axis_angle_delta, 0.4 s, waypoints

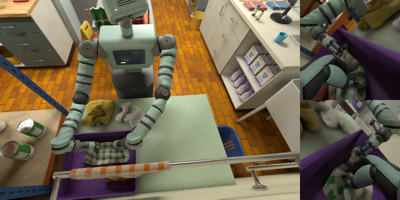R 569 -240 858, 0 5 -100, 0 100 5, 0, tips 14 37 102, 18 49 105, 3 48 104. L 573 -92 858, 0 -5 -100, -1 100 -5, 2, tips 13 -35 104, 18 -50 105, 3 -49 105. Base. Camera 758 69 1716, -50 5 -86, 7 100 1

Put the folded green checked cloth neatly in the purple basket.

right position: 0.0 -0.4 0.0; rotation: -0.97 -0.25 -0.04 0.5; gripper: 2.0; thumb: -0.2 -1.8 0.3; index: 0.0 0.6 0.0; middle: 0.0 0.5 0.1
left position: 0.0 0.5 0.0; rotation: 0.92 0.39 0.01 0.6; gripper: 1.7; thumb: 0.0 1.1 0.1; index: 0.0 -0.6 0.0; middle: 0.0 -0.6 0.0
base: 0.0 0.0 0.0
